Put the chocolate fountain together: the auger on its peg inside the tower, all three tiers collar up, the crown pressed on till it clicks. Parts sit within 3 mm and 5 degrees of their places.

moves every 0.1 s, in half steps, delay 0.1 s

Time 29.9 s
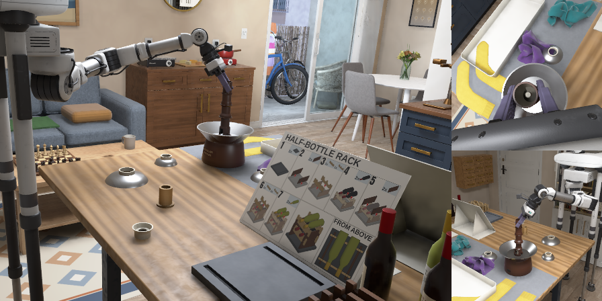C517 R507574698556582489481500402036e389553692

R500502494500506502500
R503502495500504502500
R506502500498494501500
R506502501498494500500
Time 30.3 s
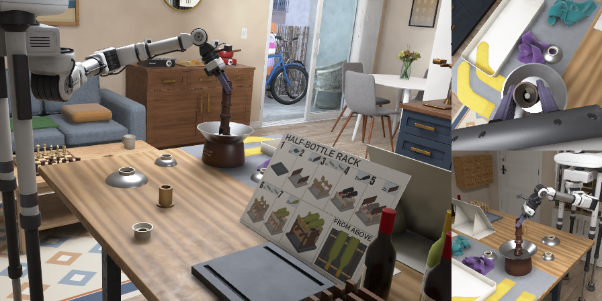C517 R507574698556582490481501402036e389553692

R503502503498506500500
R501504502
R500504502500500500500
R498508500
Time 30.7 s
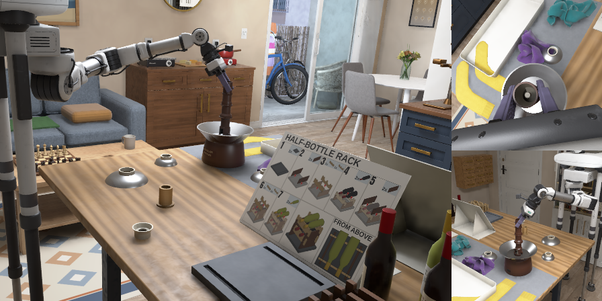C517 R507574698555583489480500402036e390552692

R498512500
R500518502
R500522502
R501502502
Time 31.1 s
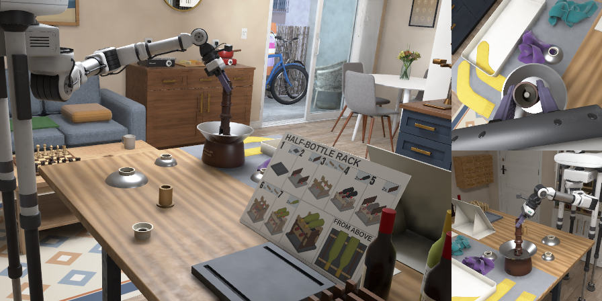C517 R507574698556582490482501402036e389553692

hold
hold
hold
hold
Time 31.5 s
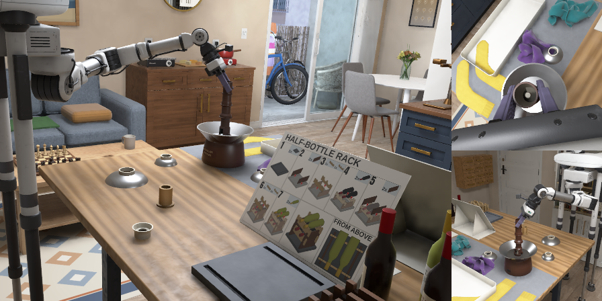C517 R507574698555583490482500402036e389552692

hold
R500502502500498500500
R498502501500494500500
R496502501
R497502497500504500500
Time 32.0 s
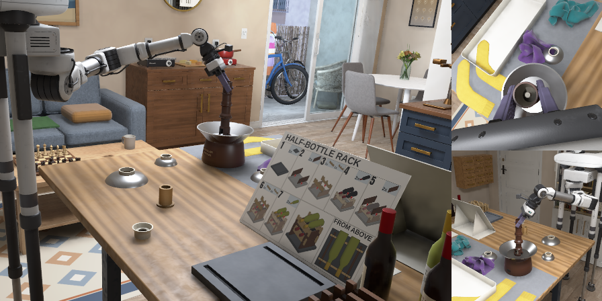C517 R507574698556582491483500401036e389552692

R501502494500510500500
R505502495500500502500
R509502498500494502500
R508502502500502500500
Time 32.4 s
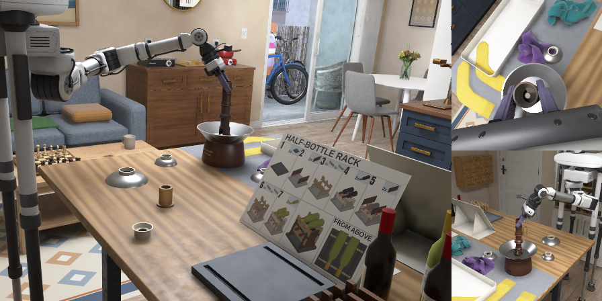C517 R507574698556582490482501402036e389552692

R502502507
R498502508500498500500
R495500505500492500500
R492498500502502500500
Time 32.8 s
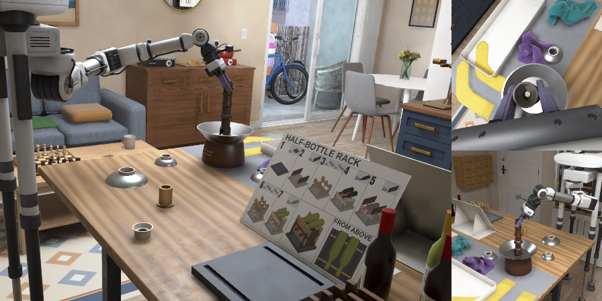C517 R508575698556582490483500401036e389552692

R493498496502508500500
R497500495502500500500
R501500494500492500500
R505500495500500502500
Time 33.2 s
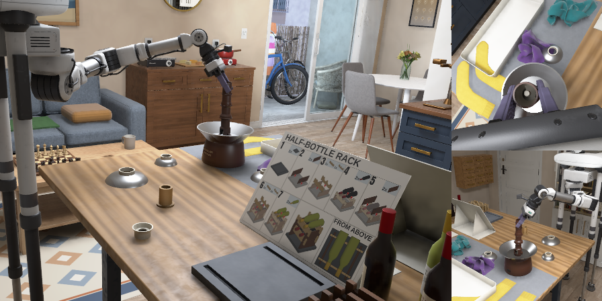C517 R507575698556582490481501402036e388553693

R505500497500508502500
R502500500498504501500
R499502504498498500500
R499506504498496500500
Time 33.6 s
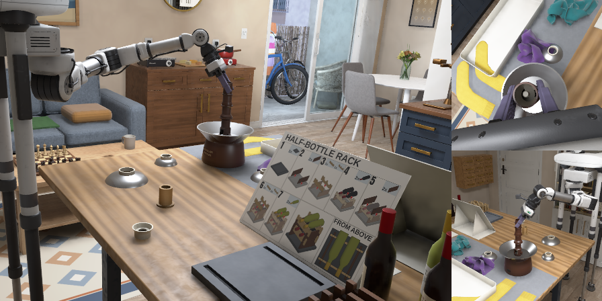C517 R508575697555583490481501402036e389552692

R500510502
R500512500
R500512500
R498510500
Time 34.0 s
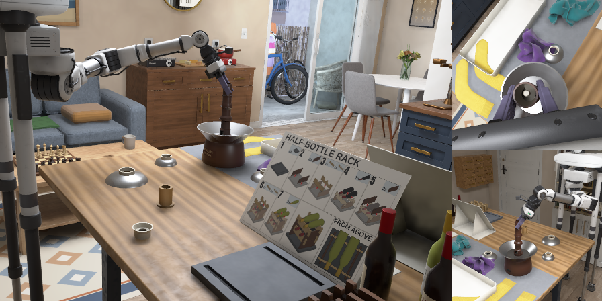C517 R507577698555583490482500402036e389553692

R498512500
R500516500
R500520502
R501502502
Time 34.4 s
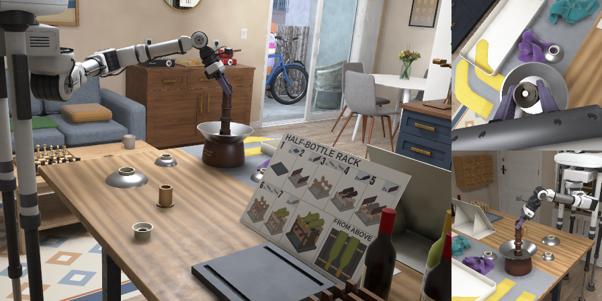C517 R507577698556582491482501402036e388554693

hold
R502502500
hold
R500502500500500498500
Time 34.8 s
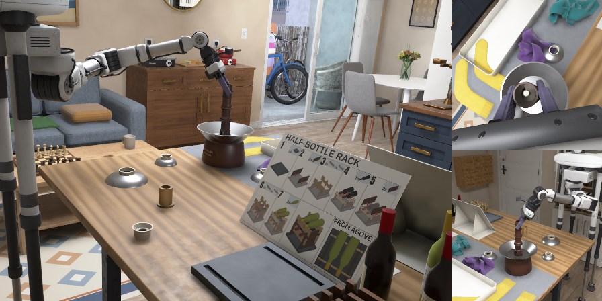C517 R507577698555583490482500402036e389553692

hold
R500502500500500500522
hold
hold
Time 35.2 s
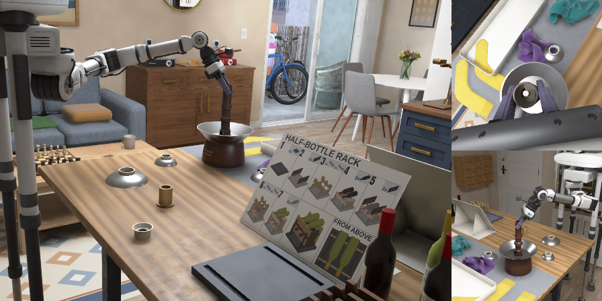C517 R507577698556583490482500402036e389553693

hold
hold
hold
hold
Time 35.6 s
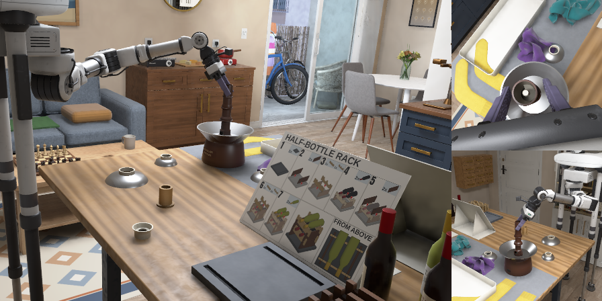C517 R507578698555583490482500402058e388554693

hold
hold
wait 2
R489484501
R478466505500500500519
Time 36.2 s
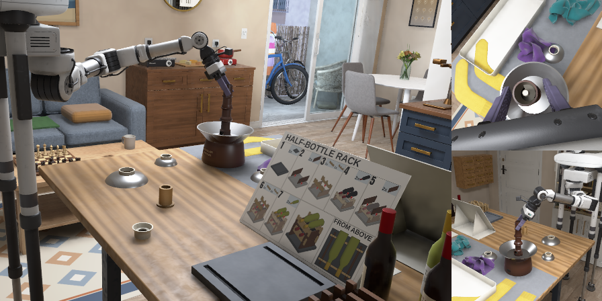C517 R507577698556583490482500402058e388554693

R461440509
R449430508
R438440499500504500500
R431464487499510498500
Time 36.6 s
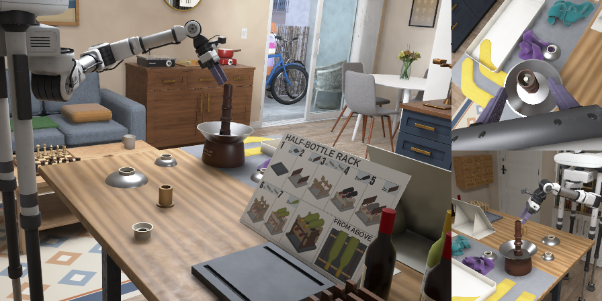C517 R499566699556583491482501402077e383549693

R422500472499520498500
R413526460499530496500
R412548449497536495500
R415556446497540495500
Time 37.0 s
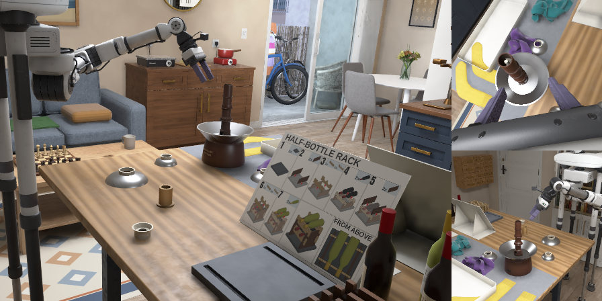C517 R483566693556581482468501405077e369552695

R419562445497540497500
R421566445497540497500
R421568445495540497500
R421570445495540497500
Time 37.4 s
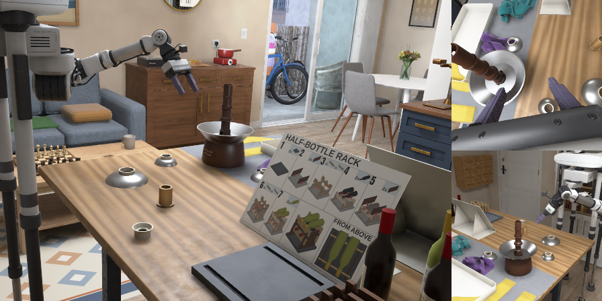C517 R464580681550579464441501419077e352570694

R422570443495540497500
R423570444495540497500
R423570444495540497500
R423572444497540497500
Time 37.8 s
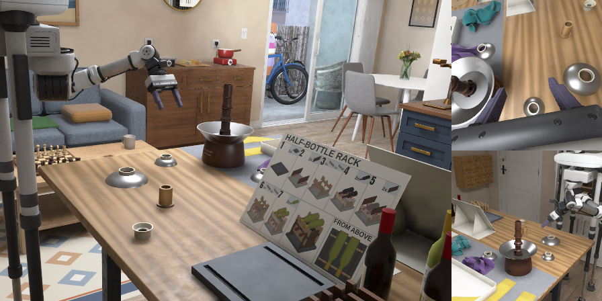C517 R449594670541576449422501438077e342584689

R426574442496540499500
R426574442494540499500
R428574443494542499500
R430574441494540499500
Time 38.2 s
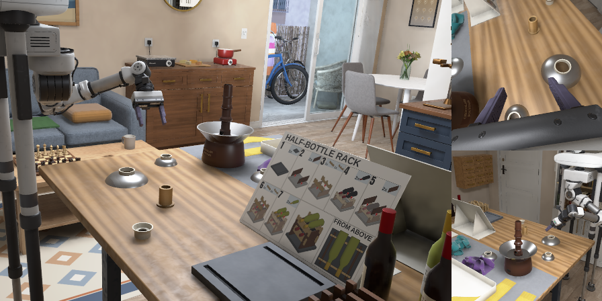C517 R436606660529574439409501458077e336594684

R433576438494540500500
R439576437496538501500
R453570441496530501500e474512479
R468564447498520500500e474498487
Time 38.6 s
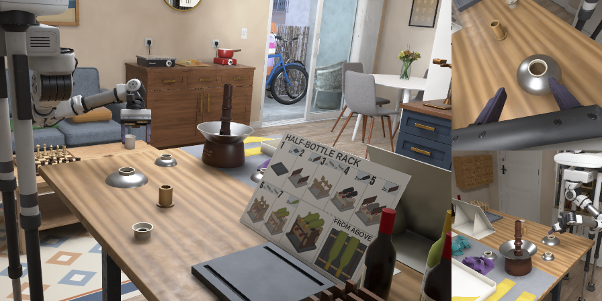C517 R423621647512571431401501484077e331604676

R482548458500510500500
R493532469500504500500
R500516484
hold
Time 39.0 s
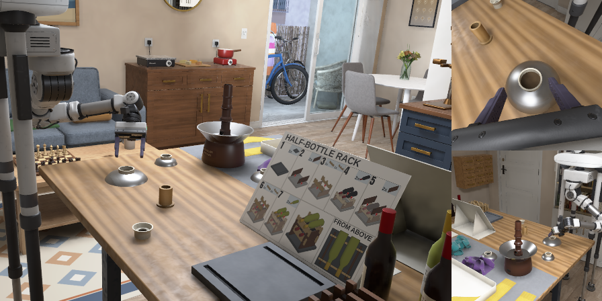C517 R420630640507571429400501490077e327605673

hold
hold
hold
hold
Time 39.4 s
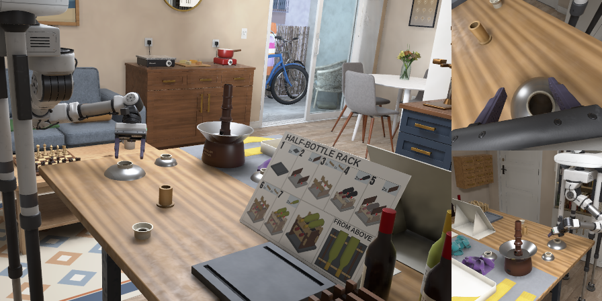C517 R420631639507571430401500490077e327606673

R494494509500496500500
R487488517500490500500
R480486530500480500500
R476486537500472500500
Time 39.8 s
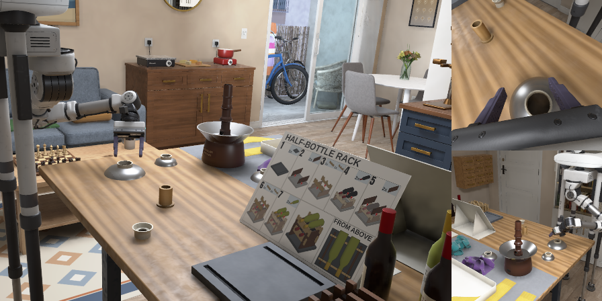C517 R418629641510571430401500486077e325605672

R476492539500470500500
R480498532500476500500
R485506517500484502500
R493512504500490502500
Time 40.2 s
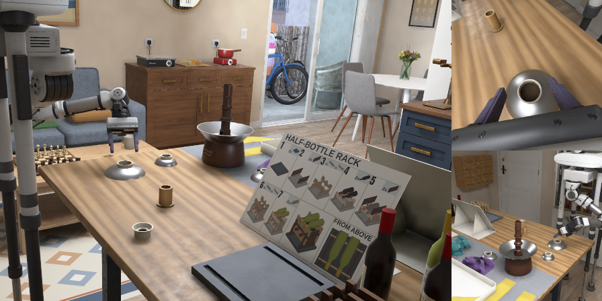C517 R414628649523571433405500468077e315604666

hold
hold
hold
R497496512
R494490523
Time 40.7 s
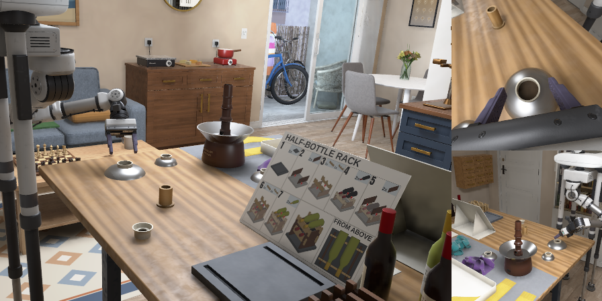C517 R413629649525571434406500465077e313605663

R489488534
R489494536
R492504523
R500512506
